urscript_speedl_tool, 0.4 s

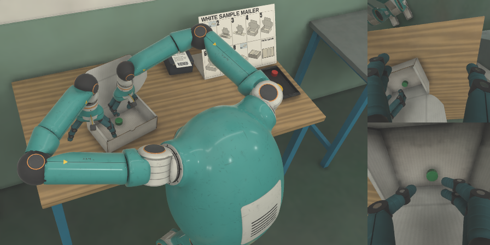R -136 1219 1134, -9 99 12, -79 0 -62, 42, tips 0 -30 145, 12 29 146, -12 29 147. L -214 1102 893, 1 100 -1, -97 0 -25, 126, tips 0 76 146, 12 -74 147, -12 -74 147. Base. Camera 2123, 7 75 66, 100 -10 0

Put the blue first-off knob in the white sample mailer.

speedl(in_tool([0.033, -0.205, -0.050, 0.01, 0.06, 0.00]), a=5) # right
rq_move(133) # right
set_thumb([0.000, -0.015, 0.000]) # right
set_index([0.000, 0.013, 0.000]) # right
set_middle([0.000, 0.015, 0.000]) # right
speedl(in_tool([0.000, 0.000, 0.000, 0.00, 0.00, 0.00]), a=5) # left
rq_move(0) # left
set_thumb([0.000, 0.000, 0.000]) # left
set_index([0.000, 0.000, 0.000]) # left
set_middle([0.000, 0.000, 0.000]) # left
set_base([0.000, 0.000, 0.000])
